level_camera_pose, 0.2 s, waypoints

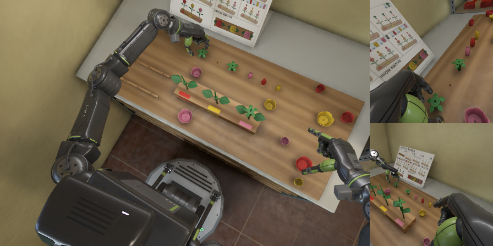R 246 740 75, -50 84 18, 21 -8 97, 72, tips 15 -12 123, 16 105 124, 6 44 74, -10 40 66, -22 39 60. L -70 947 517, 13 94 -31, -91 -1 -41, 31, tips 15 -15 125, 15 -78 126, 6 -44 74, -9 -40 66, -21 -39 60. Base. Camera 1017, -13 97 22, 99 14 0
R562685269450584518521492597072t500500500i500500500m500500500r500500500l500500500 L483737379513594469409499459031t500500500i500500500m500500500r500500500l500500500 B500500500

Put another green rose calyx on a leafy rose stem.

Rr500499500l501500500 L484738380513594469409499459030
